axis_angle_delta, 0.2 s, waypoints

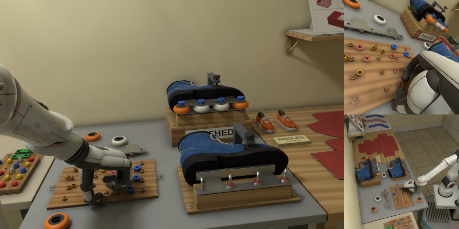R 498 89 8, 0 0 -100, 89 -46 0, 16, tips 24 40 155, 25 93 156, 8 61 105, -14 57 94, -30 55 85. Base. Camera -110 -239 516, 90 20 -38, 19 -98 -5

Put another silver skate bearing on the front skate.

position: 0.0 0.0 -0.4; rotation: 0.40 -0.91 -0.03 0.1; gripper: 1.6; thumb: 0.0 0.0 0.0; index: 0.0 0.0 0.0; middle: 0.0 0.0 0.0; ring: 0.0 0.0 0.0; little: 0.0 0.0 0.0
